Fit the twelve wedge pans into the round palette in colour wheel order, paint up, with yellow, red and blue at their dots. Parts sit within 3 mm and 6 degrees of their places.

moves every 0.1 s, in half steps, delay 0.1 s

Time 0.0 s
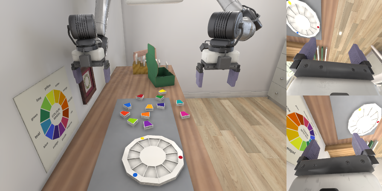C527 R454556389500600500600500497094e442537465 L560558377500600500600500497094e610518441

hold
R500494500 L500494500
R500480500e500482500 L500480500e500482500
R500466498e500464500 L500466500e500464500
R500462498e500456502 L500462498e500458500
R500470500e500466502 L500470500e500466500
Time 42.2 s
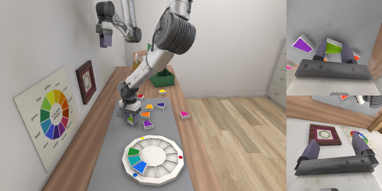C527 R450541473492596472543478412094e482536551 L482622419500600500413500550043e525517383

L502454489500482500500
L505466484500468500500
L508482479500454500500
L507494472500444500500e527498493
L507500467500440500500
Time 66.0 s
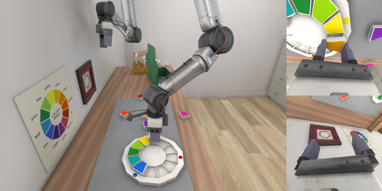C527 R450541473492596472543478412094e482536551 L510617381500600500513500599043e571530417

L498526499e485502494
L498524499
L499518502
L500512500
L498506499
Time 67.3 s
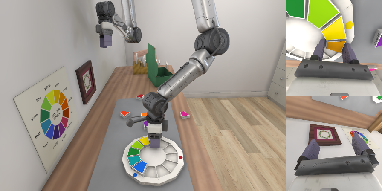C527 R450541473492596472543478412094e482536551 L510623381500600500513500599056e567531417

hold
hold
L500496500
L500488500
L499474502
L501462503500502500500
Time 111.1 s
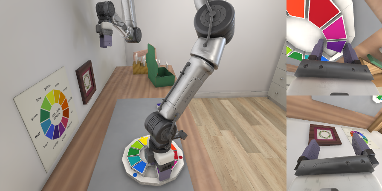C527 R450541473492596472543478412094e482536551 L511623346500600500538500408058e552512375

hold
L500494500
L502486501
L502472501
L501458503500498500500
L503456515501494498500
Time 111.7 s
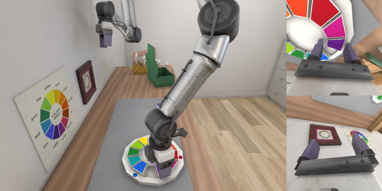C527 R450541473492596472543478412094e482536551 L511620347500600500538500408058e555510373

L505466540503488495500
L508480570504482493500
L511492592505476491500e526496503
L512498604506472490500
L511500605508472491500
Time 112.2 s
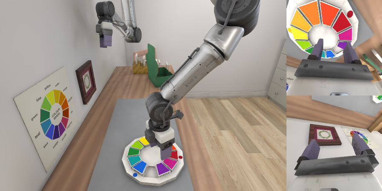C527 R450541473492596472543478412094e482536551 L513612360505600502550500414058e564505371

L511500608508472491500
L513500609508470491500
L511500608509470492500
L510500610511470493500
L510500610509472492500
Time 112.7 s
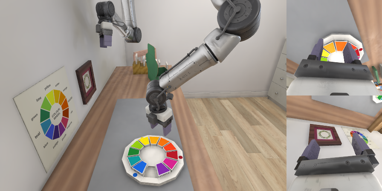C527 R450541473492596472543478412094e482536551 L516612390512599512572500431058e569509377

L511500608509472492500
L510500607510470494500
L511500608510470494500e511522537
L510500610512472495500
L509500609512472495500
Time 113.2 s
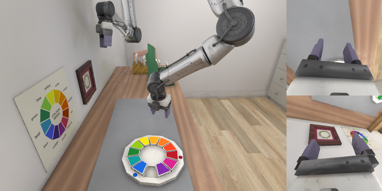C527 R450541473492596472543478412094e482536551 L519612420513596524589500454058e573516387

L509498609512472495500
L509500609512472495500
L508504602511474497500
L508510590510476499500
L507516569507482500500
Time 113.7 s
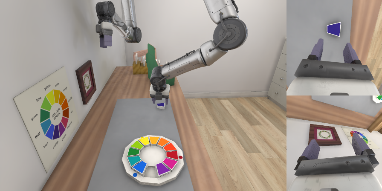C527 R450541473492596472543478412094e482536551 L522612450509592538598500478058e577522402

L503520539504488500500
L500516516
L501510503
hold
L500502500
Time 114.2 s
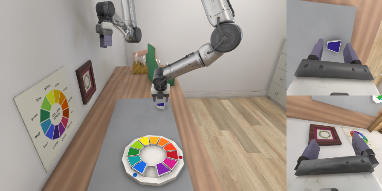C527 R450541473492596472543478412094e482536551 L522616460505591542599500488058e578525410

hold
hold
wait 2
L500508500
L503516499
L502524501500498500500
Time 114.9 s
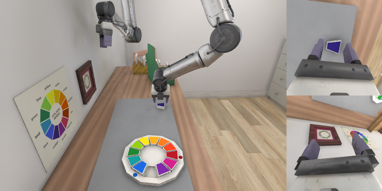C527 R450541473492596472543478412094e482536551 L523618460505591542599500488058e578526410

L502528501501498498490
L500522500
L498510499500500500480
L500504500
hold
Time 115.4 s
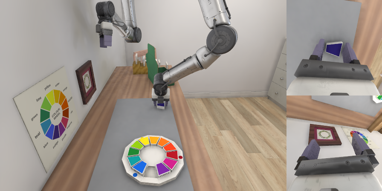C527 R450541473492596472543478412094e482536551 L523623460505591542599500489049e576527412

hold
L500498500
L500488500
L501476498
L500458496500502500500e515486478
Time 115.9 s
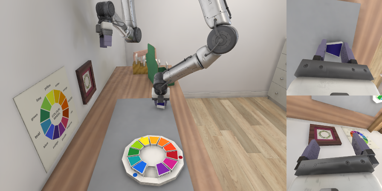C527 R450541473492596472543478412094e482536551 L523621460505591542599500489043e576527412

L498448492500504500500e515482470
L496454470500512500500
L493468448500522500500
L489482420500532500500
L487492402500540500500
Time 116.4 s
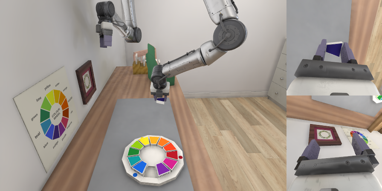C527 R450541473492596472543478412094e482536551 L522610451510591541597500476043e578523403

L486498393500542500500
L484500392500542500500
L484502392500544500500
L484502392500544500500
L486500393500544500500
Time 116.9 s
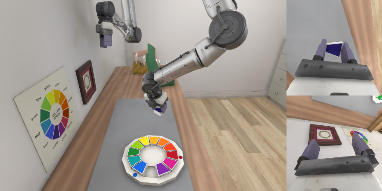C527 R450541473492596472543478412094e482536551 L518610422525591534580500440043e568517387

L484500392500544500500
L484500392500544500500
L483500389498544499500
L483500389498544499500
L482500391500544500500
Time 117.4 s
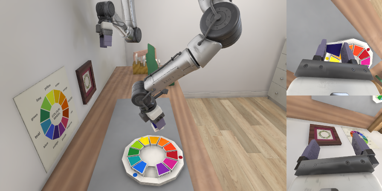C527 R450541473492596472543478412094e482536551 L514610392537591521549500413043e557513377

L482500391500544500500
L484500392500544500500
L482500391499544502500
L481500392497542501500
L484500400498538499500
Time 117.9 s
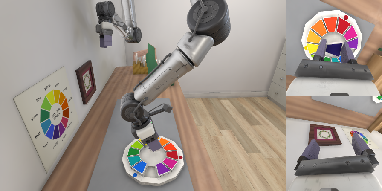C527 R450541473492596472543478412094e482536551 L509610361542591504509500400043e546510372

L485502418500534500500
L492506447499524502500
L497514473499512502500
L498518492500504500500
L497518501
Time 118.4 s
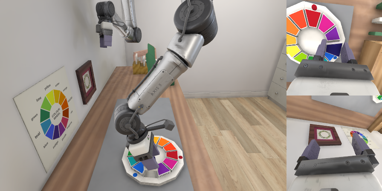C527 R450541473492596472543478412094e482536551 L506612345542591495487500401043e537509372

L499512502
L502508501
hold
hold
hold
L500506500
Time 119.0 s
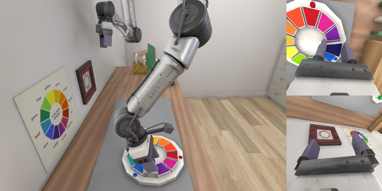C527 R450541473492596472543478412094e482536551 L506614345542591495487500401043e535511374

L501514498
L498520499
L498524499
L498522499
L500518500
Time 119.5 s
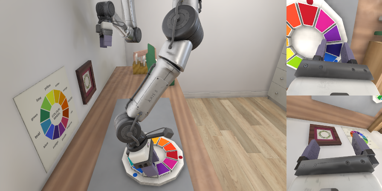C527 R450541473492596472543478412094e482536551 L506619345542591495487500401043e530514377

L500510500
L500504500
hold
L500502500
hold
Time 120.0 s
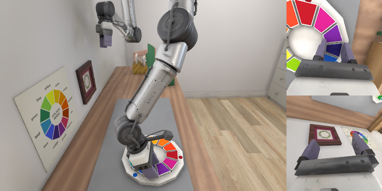C527 R450541473492596472543478412094e482536551 L506621345542591495487500401043e527516380

hold
L500502500500500500515
hold
hold
hold
hold
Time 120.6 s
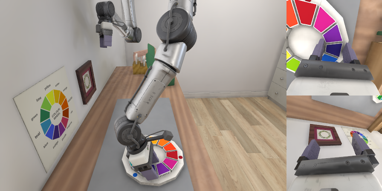C527 R450541473492596472543478412094e482536551 L506621345542590495487500401058e526516380

hold
hold
L500496500
L500490500
L501478498
L501464498501500503536e541472461
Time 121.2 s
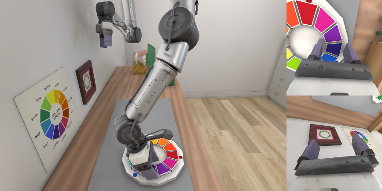C527 R450541473492596472543478412094e482536551 L506619345542590495487500401058e528515379

L500450500501500505500
L500442500501500510500
L497440501503500518500
L497440501505500528500
L496440500504500533500
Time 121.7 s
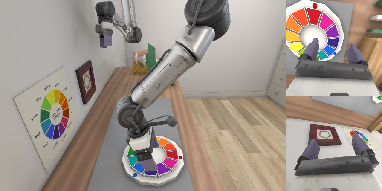C527 R450541473492596472543478412094e482536551 L505605345532595496487500401086e543505368

L493444500505500535500
L492454502506500534500
L493466500505500528500
L496480500502500520500
L497490501503500511500
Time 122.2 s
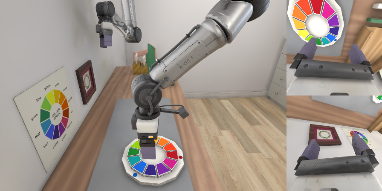C527 R450541473492596472543478412094e482536551 L504592345503600499487500401094e561493362

hold
hold
hold
hold
hold
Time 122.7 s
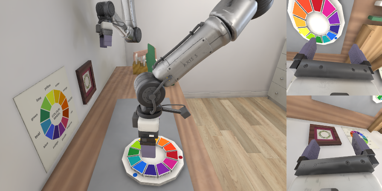C527 R450541473492596472543478412094e482536551 L504592345500600500487500401094e563492362

hold
hold
hold
hold
hold
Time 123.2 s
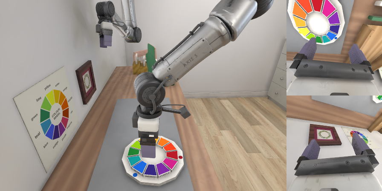C527 R450541473492596472543478412094e482536551 L504592345500600500487500401094e563492362

done
